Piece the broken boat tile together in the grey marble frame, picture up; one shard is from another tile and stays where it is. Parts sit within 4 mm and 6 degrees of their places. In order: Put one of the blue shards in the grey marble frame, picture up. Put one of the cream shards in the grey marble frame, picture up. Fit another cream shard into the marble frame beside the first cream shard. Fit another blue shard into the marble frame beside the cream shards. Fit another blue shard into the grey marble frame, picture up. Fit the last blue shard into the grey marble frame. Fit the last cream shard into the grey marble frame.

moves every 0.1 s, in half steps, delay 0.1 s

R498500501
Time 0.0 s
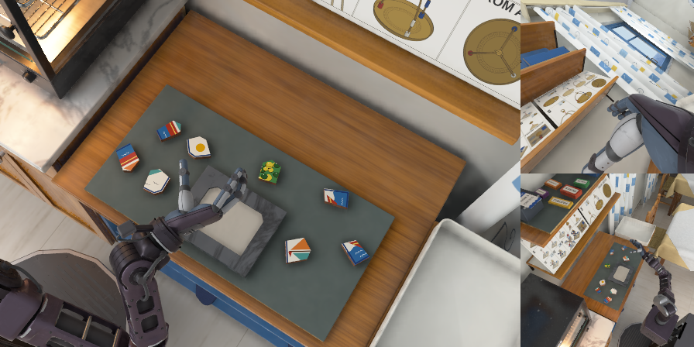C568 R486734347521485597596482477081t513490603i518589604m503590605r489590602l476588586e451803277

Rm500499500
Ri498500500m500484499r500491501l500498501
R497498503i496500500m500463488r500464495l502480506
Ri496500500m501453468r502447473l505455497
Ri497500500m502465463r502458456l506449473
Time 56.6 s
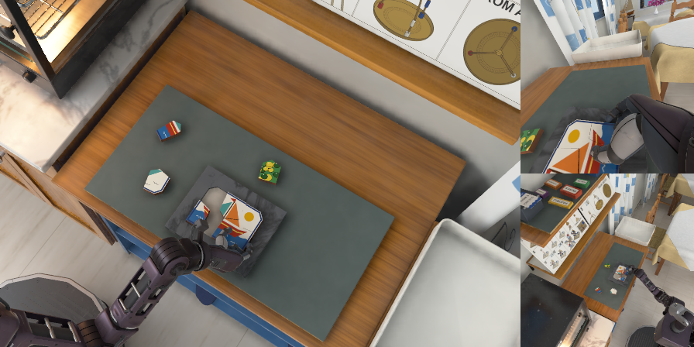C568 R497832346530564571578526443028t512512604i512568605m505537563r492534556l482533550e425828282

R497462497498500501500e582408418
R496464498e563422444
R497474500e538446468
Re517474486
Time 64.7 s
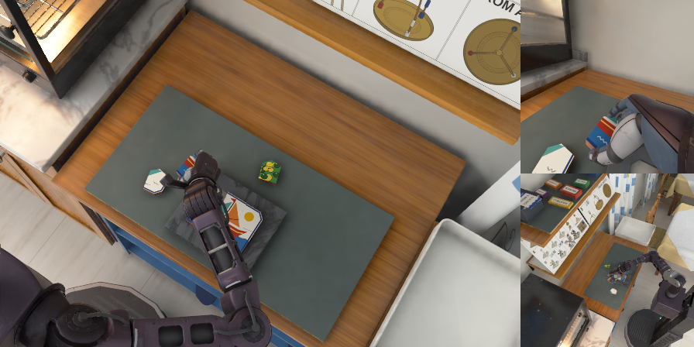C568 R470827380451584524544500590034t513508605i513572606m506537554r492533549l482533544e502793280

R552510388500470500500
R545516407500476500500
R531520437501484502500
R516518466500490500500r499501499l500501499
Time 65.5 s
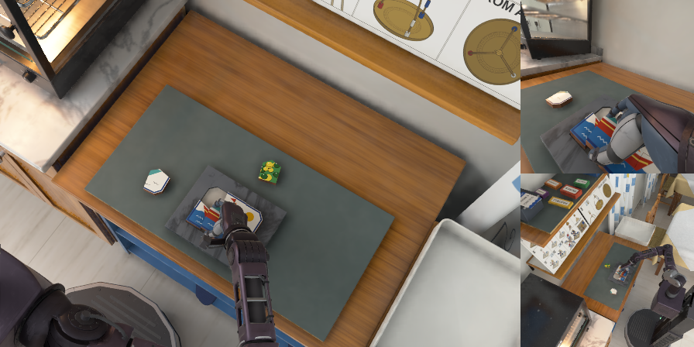C568 R482831356447584513524500597035t512508605i513572606m506538553r491535547l482535542e502783262

hold
hold
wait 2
R496500501
hold
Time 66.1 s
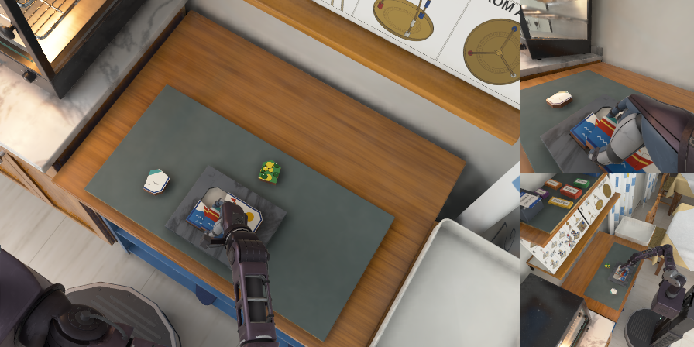C568 R481831356447584513524500597035t512508605i513572606m506538553r491536547l482535542e502783262

hold
hold
R496510501500500497500
R494518500499500496500
R494520500
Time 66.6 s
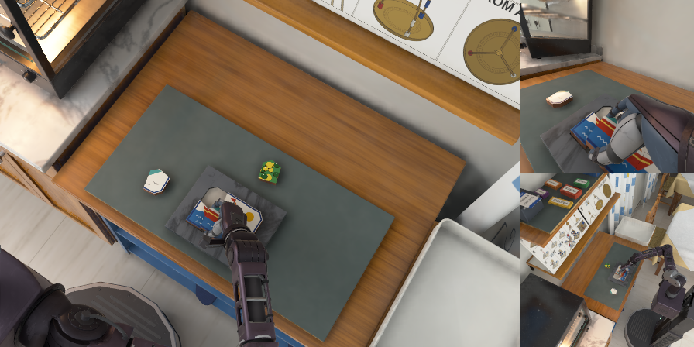C568 R481833356448584513524500597035t512508605i513572606m506538553r491536547l482535542e502784263

R497514500
R498512501
R498508501t501511499i500488499
R497506500t500504500i500496500
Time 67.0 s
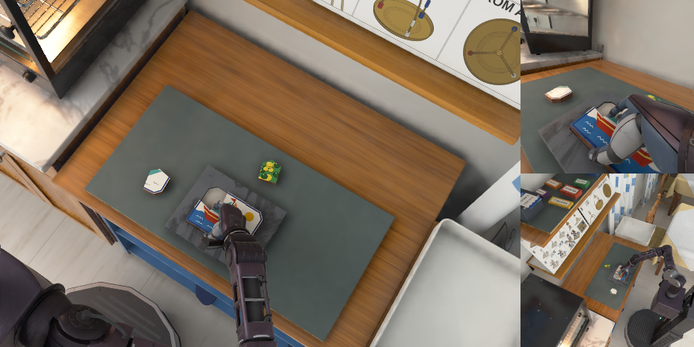C568 R481836356448585513524500597035t513508605i513572606m506538553r491536547l482535542e502785263

R497504500t500499500i500501500
Rt500497500i501503500
Rt500496500i500504500
Ri500503500
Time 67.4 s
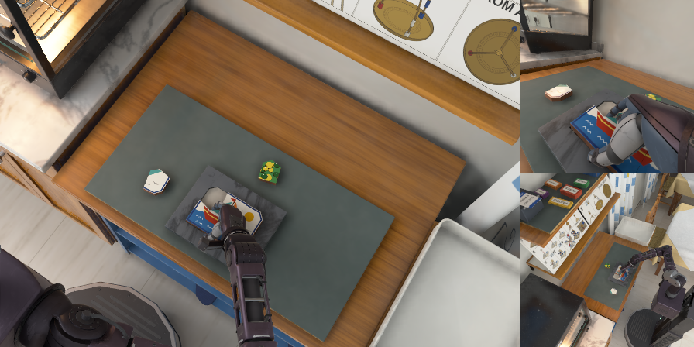C568 R481836356448585513524500597039t513505605i513575605m506538553r491536547l482535542e502785263

hold
hold
R498482501500498500500t500499500m500499504r500498502l500500502
R494464505500494500500t500499500m500500505r500499505l500499502
R481456521500476497500t500499500m500500505r500499504l501498505
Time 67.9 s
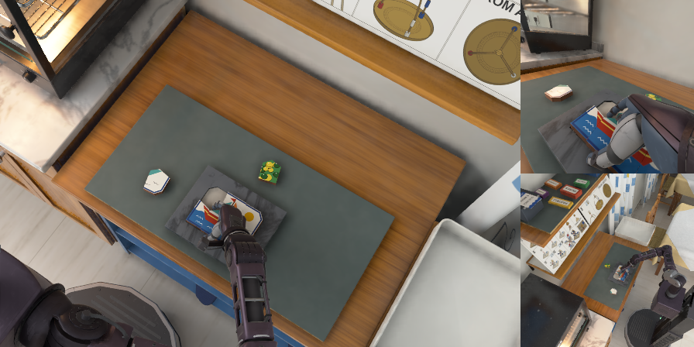C568 R481834356448585512523500597042t512502605i513577605m506537555r491534548l482535543e502784263

R465460540499458496500m500499507r500500507l501498506
R454470554500442494500t500505500i500495500m500499504r500500504e508526590
R448480559500434494500t500499500i499500500m500500503r500500503l500500503
R445488562500430494500t500505500i500494500l500500501
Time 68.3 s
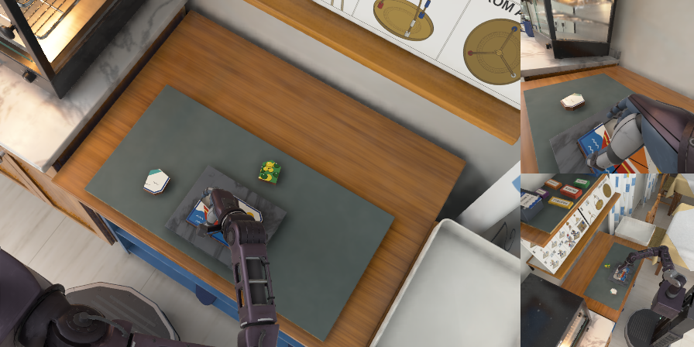C568 R474827364449586497493500600040t513503605i513575605m506536561r492534555l482533549e503789279

R444492560500430494500t500498500i500502500
R444496560502430493500
R442500559503432495500e472494628
R441504557505432496500e468472629
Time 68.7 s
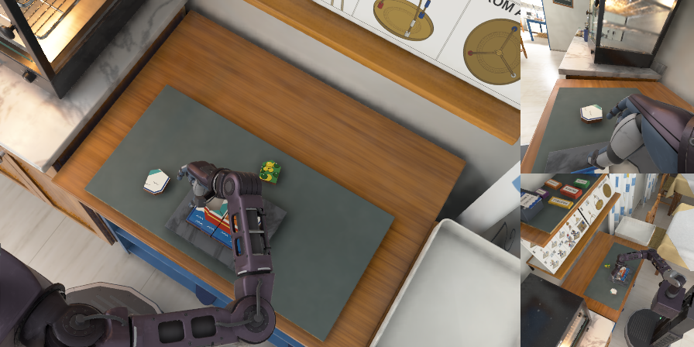C568 R464826375460588475448500585042t512502605i513576606m506537562r492534555l482533550e499792305

R443506556506432495500e459458626
R446512554506436495500e447462620
R451516547505442496500e441460610
R464520535505456496500e447464583
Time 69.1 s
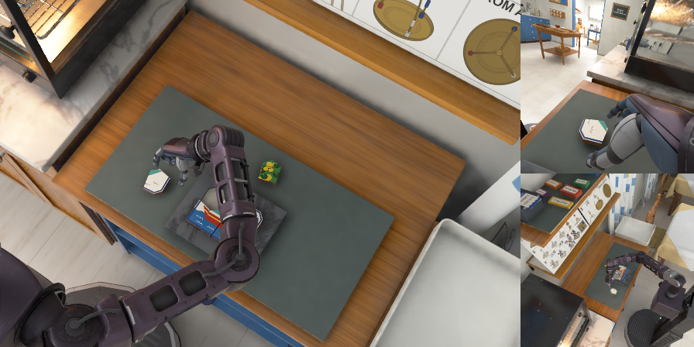C568 R454828386476590463416500554043t513502605i513576605m506537562r492534555l482533550e489784329

R477520522503472497500e460476555
R489514509e479488525
R494506502502496499500
hold
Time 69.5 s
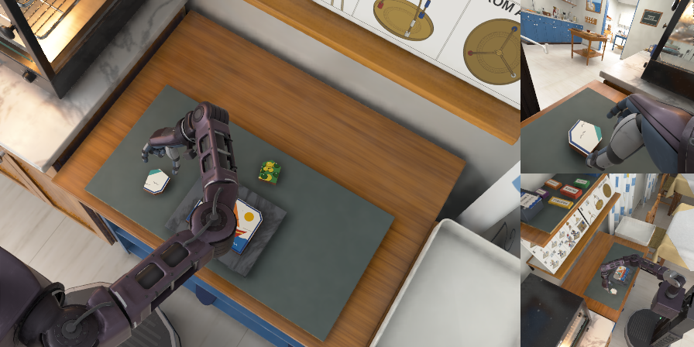C568 R450832390484590460408500538043t513502605i513577605m506537562r492534555l482533550e484781336

hold
R493506488e511496488
R488516476e517494486
R487526469e519502479
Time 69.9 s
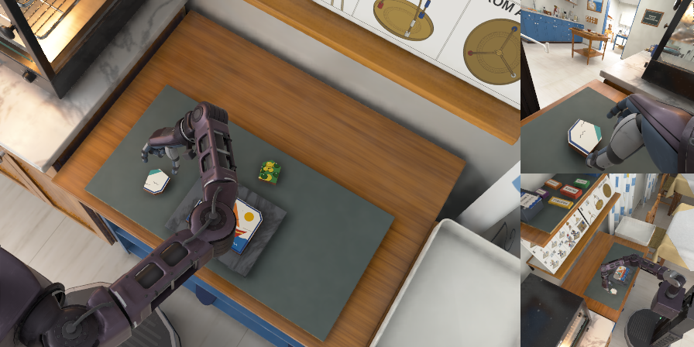C568 R450833388484591461407500538043t513502605i513577605m506537562r492534555l482533550e485780334

R488532471t500503500i500497500e514512480
R489532478e508516485
R491526486t500509500i500492500
R495518494t500510500i500491500
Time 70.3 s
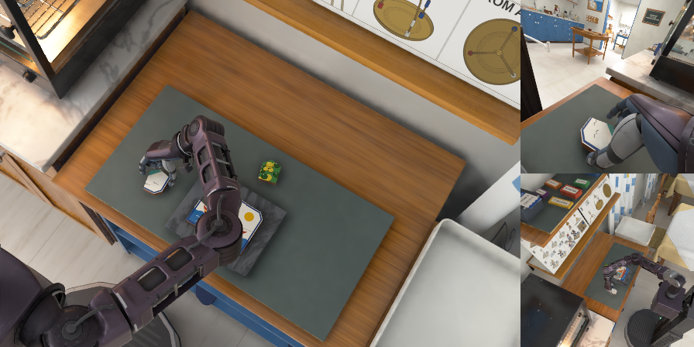C568 R448839383484591461408500538039t513504605i513574605m506537562r492534555l482533550e487782331

R497512497i500496500
Rt500497500i500496500
Rt500501500i500494500
Rt500507499i501488499m500500497r500500498l500500498
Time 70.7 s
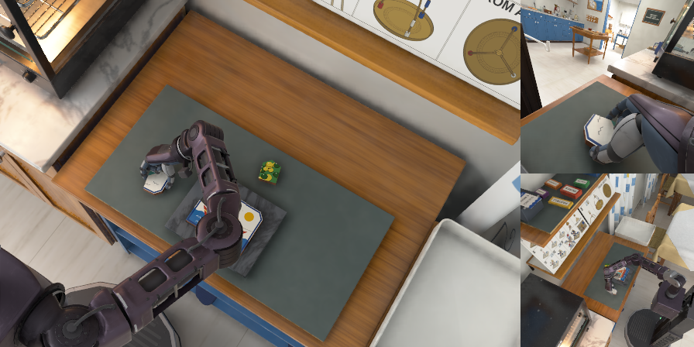C568 R447841383484591461408500538031t513509605i512567606m506537562r492534555l482533550e487783331

Rt501514498i502485497l501500498
Rr500500497
Rt501517498i501484497m500500497l501500498
Rr500500498
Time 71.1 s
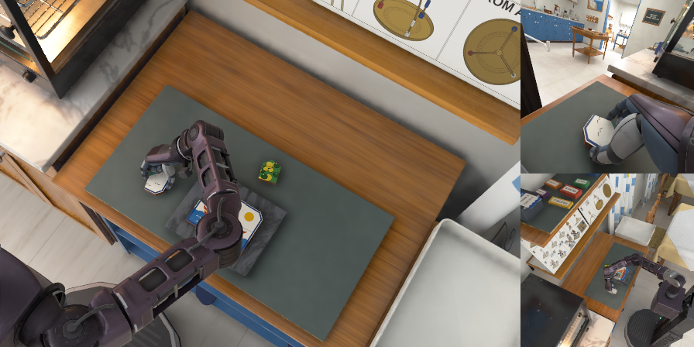C568 R448841383484591461408500538029t513510605i513565605m506537559r492534552l483533548e487783331

Rm500500497r500500498l500500498
Rm500500497r500500498l500500498
R497498500
Rm500500498r500500498l500501498
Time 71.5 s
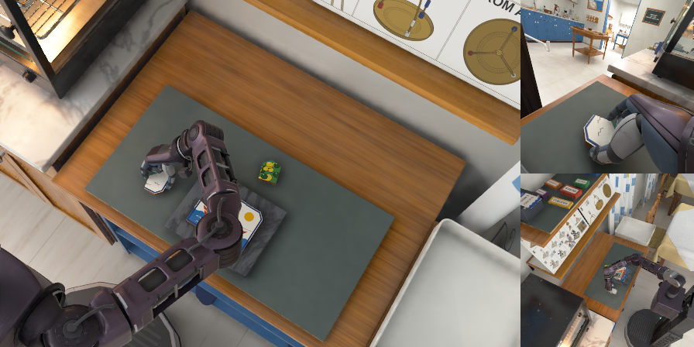C568 R448841383484591461408500538029t513510605i512565605m506537555r492534550l482533545e487783331

hold
hold
R497482500m500501499r500501499l500501499
R497462500
R497442500
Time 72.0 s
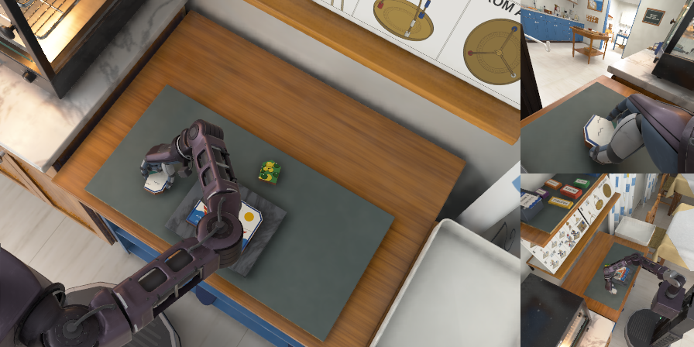C568 R448838383484591461408500538029t513510605i512565605m506538553r492534548l482534543e488782331

R496436498
R497444500r500501499l500501499
R499460498e506474500
R497478500
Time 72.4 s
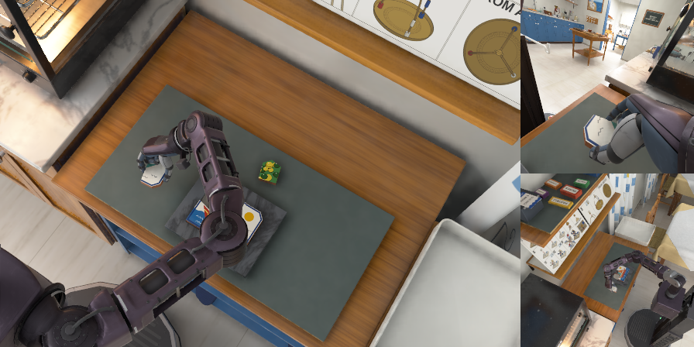C568 R448827383484591461408500538029t513510605i512565605m506538553r492535547l482535543e490776330

R497490500
hold
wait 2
B500501500
B497507500
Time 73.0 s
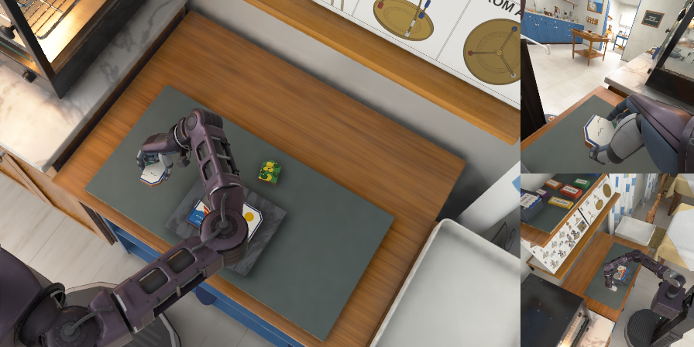C568 R448826383484591461408500538029t513510605i512565605m506538553r492536547l482535542e490775330

B491519500
B485533500
B480544500
B477552500
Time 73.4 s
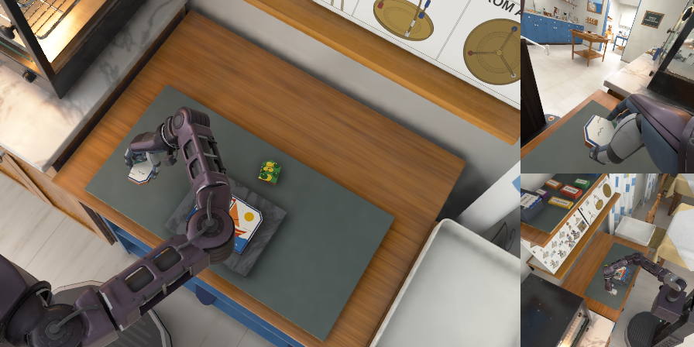C568 R434826385484591461408500538029t513510605i512565605m506538553r492536547l482535542e476775332

B475555500
Rt499516497r499501500 B475555500
B477551500
B481542500
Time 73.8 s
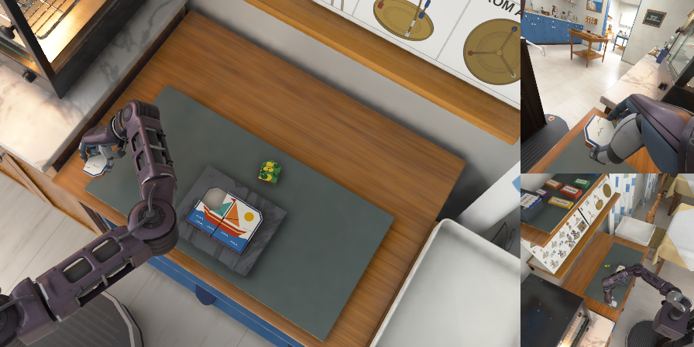C568 R409826388484591461408501538029t511510604i512565605m506538553r491536547l482535542e452775335

Rt501516498 B486532500
B491519500
hold
hold
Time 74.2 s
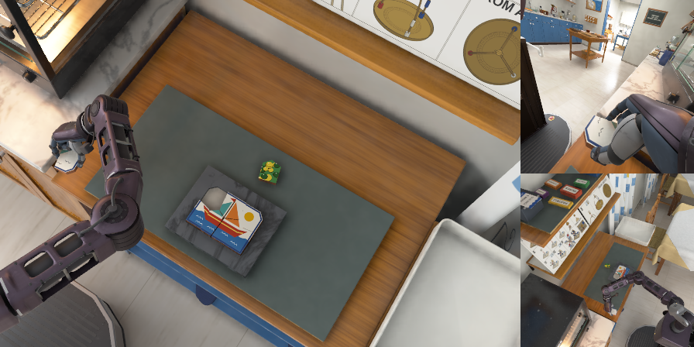C568 R398826390485591461408501538029t511510604i512565605m506538553r491536547l482535542e441775337

hold
hold
Rt503516498
hold
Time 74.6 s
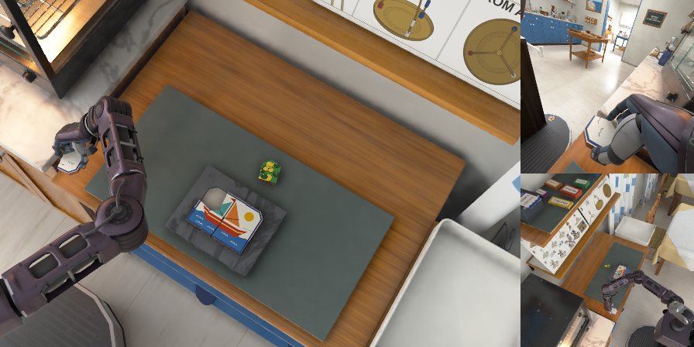C568 R399826389484591461408500538029t511510604i512565605m506538553r491536547l482535542e442775336

hold
hold
R506496498500510500500
R515494496500520500500
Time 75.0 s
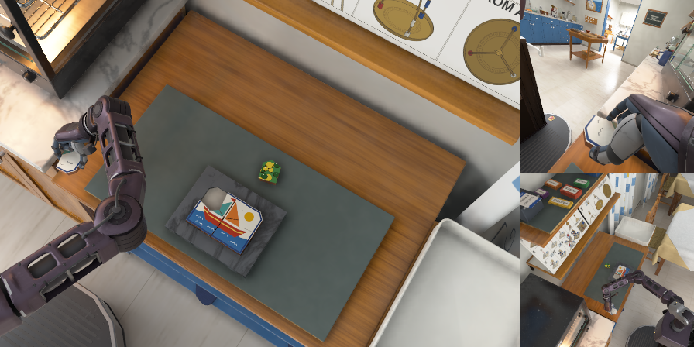C568 R400826389483591461408500540029t513510604i512565605m506538553r491536547l482535542e442775336

R532492491500538500500
R546494490500552500500
R557496486500562500500
R559496487500568500500e543484417
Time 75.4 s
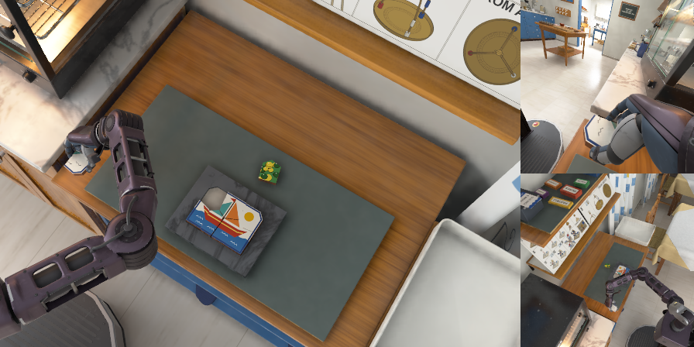C568 R408825388472591469426500567029t513510604i512565605m506538553r491536547l482535542e450774324

R559496487500570500500e537478417
R561496485500570500500
R560498484500570500500
R560498484500570500500
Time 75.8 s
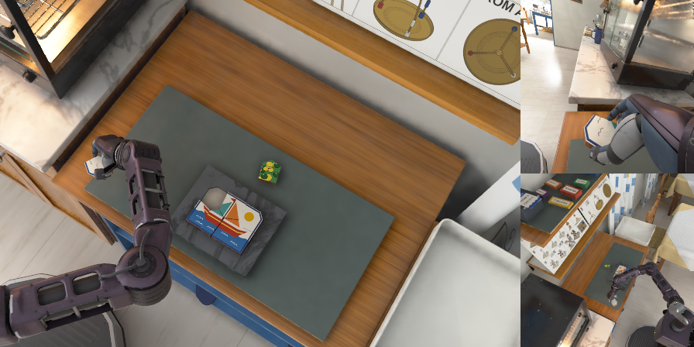C568 R420825386461591485465500594029t513510604i512565605m506538553r491536547l482535542e456770307

R558500485500570500500
R558500485502570499500
R557500484500570500500e504460452
R557500484500570500500e502464459
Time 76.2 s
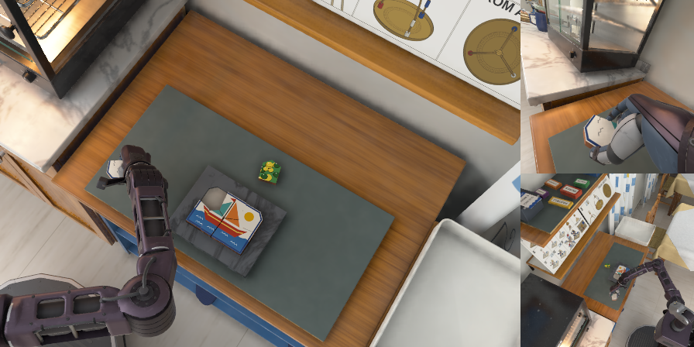C568 R432825383458591505512500599029t513510604i512565605m506538553r491536547l482535542e458765295

R555500485500570500500e502488459
R554502486500570500500e502514462
R557500486500572500500t500516498e501520467
R558500488500574500500
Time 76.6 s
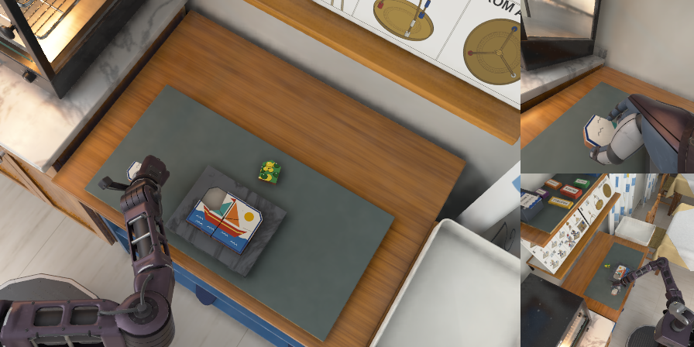C568 R444826380465591523556501583029t513510604i512565605m506538553r491536547l482535542e459765288

R558500488502574499500
R555502488502572499500
R555504488500572500500
R553504489500570500500
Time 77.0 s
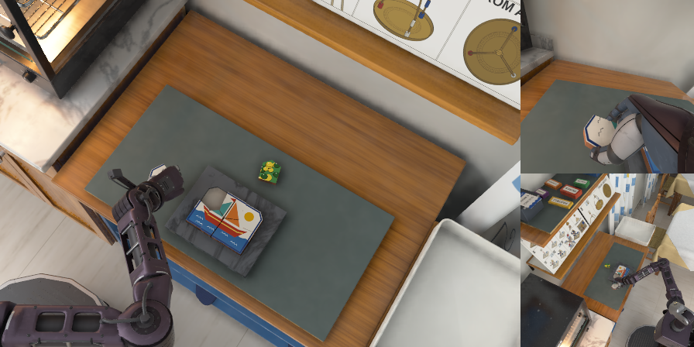C568 R456826378480590538589500546029t512510604i512565605m506538553r491536547l482535542e459768287

R552504490499570498500e500502534
R552506490499570498500
R552508490499572498500
R552510490500572500500e496504551
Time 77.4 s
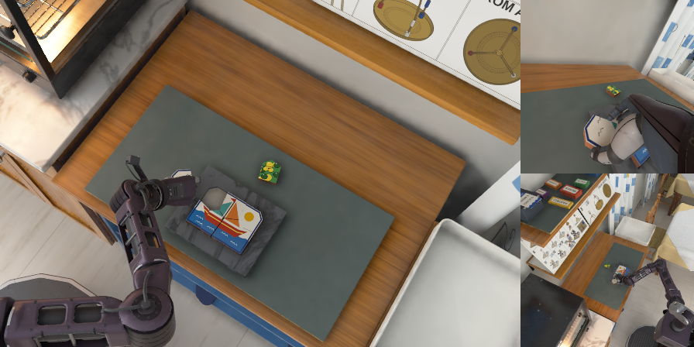C568 R467827376500591542600500500029t512510604i512565605m506538553r491536547l482535542e458770294

R548512491500566500500e493486560
R545512494500560500500e492466565
R535512494499546498500
R522510495499530498500
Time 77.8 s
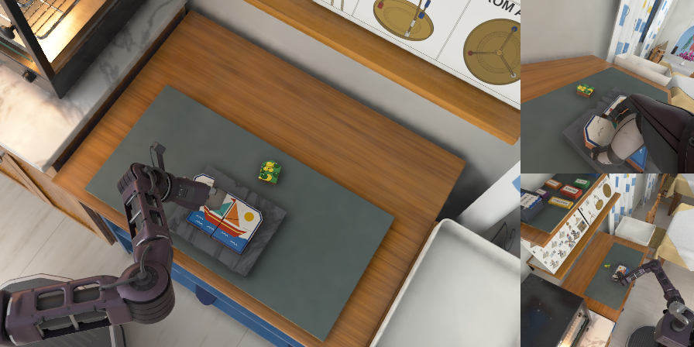C568 R477830375517591539592500460029t512510604i512565605m506538553r491536547l482535542e457766306

R509510495499516498500
R502502499500506500500
hold
hold
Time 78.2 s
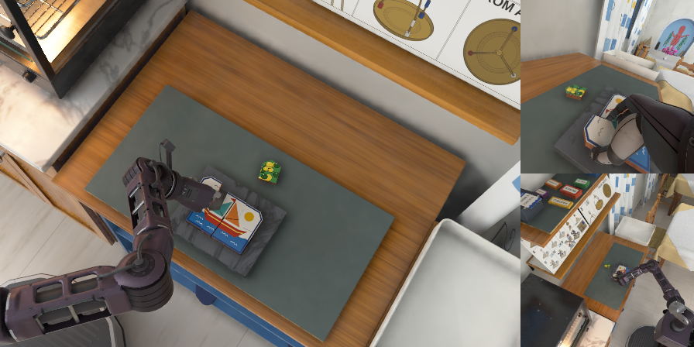C568 R479831375520591537589500454029t512510604i512565605m506538553r491536547l482535542e456765308

hold
R497508500e501498507
R498516501499502498500e498502510
R498518501e498506510
R499516498t501512499i502488498e498510504
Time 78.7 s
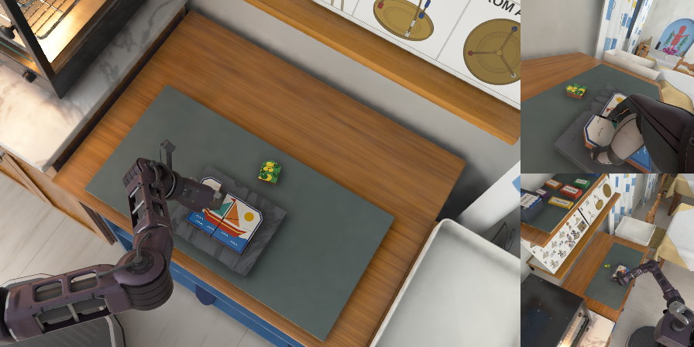C568 R479834375520591537588499453029t512510604i512565605m506538553r491536547l482535542e456766310

R499510498t500504500i500496500e500504500
R497504500t500499500i500501500
Rt500497500i500503500
Rt500495500i500505500
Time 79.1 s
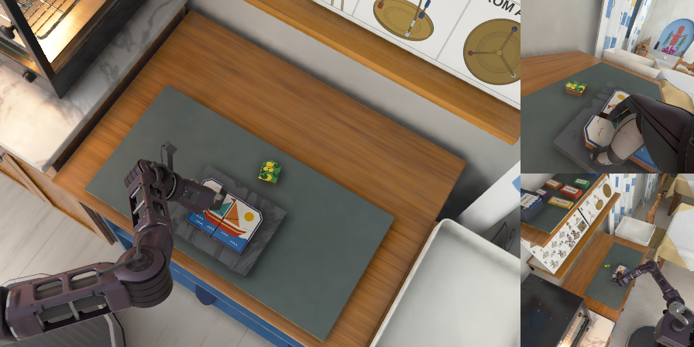C568 R479836375521591537588499453031t512508604i512567605m506538553r491536547l482535542e456767310

Rt500495500i500507500m500499504r500498502l500499503
Rt500499500i500504500m500500505r500499502
Rt501501500m500500505r500498505l501498505
R497498500498500494500t501501500i501501500m500500505r500499503l500499502e498492510
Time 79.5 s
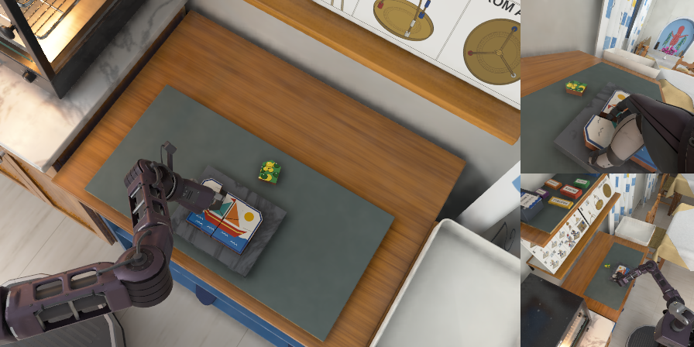C568 R479836375521591537588499453038t512504604i512573605m506538557r491535549l481534545e456767310

R493496501491500484500m500499504l501498503
R491492502488500476500i500501500r500500502l501499502
R491492502485500473500e470448570
R499492508489500478500m500500501l500500501e469454563
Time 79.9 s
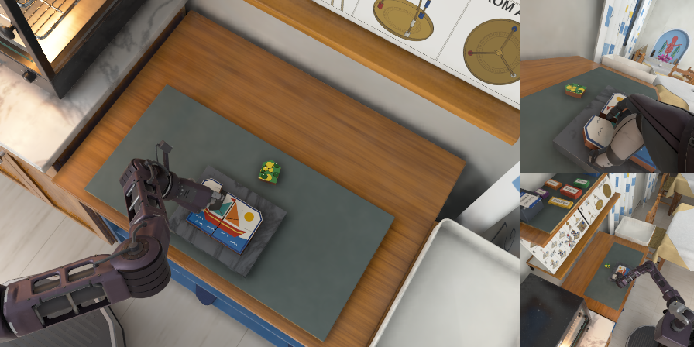C568 R478835375530590532588487454037t513505604i513573605m506537562r491534553l482532548e452760319

R507494518r500500502l500500501e478480542
R511498517e490496519
R511498504
R506500492
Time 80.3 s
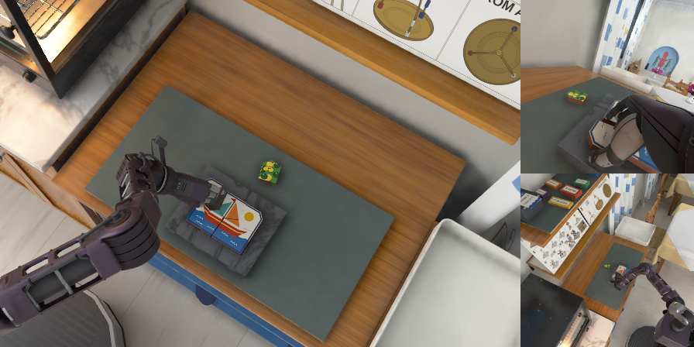C568 R480834377537589528586479454037t513505604i512574605m506537562r491534555l482532550e449758325

R505498488
R505498488
R507498489
R507498489
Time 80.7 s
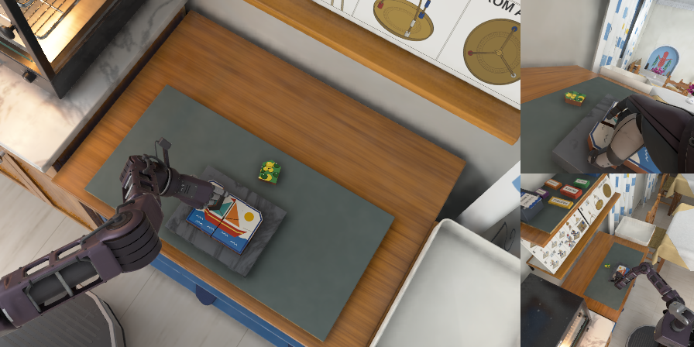C568 R482834375537589528586479454038t513505604i512574605m506537562r491534555l482532550e450758323

R507498489
R504498489t499500500e509506482
R504498492e510512478
R502498493
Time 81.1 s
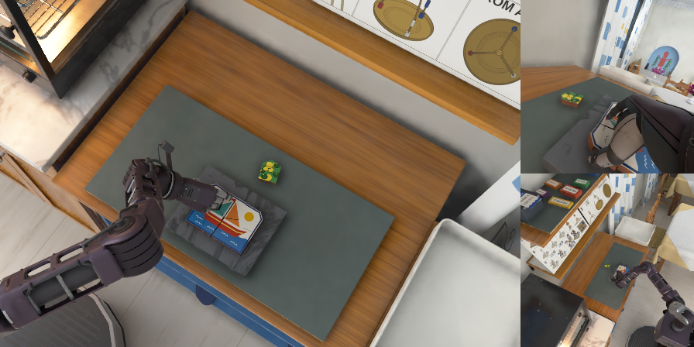C568 R483834373537589528586479454038t513505604i512574605m506537562r491534555l482532550e452759320

hold
R497498500
hold
hold
R496482501
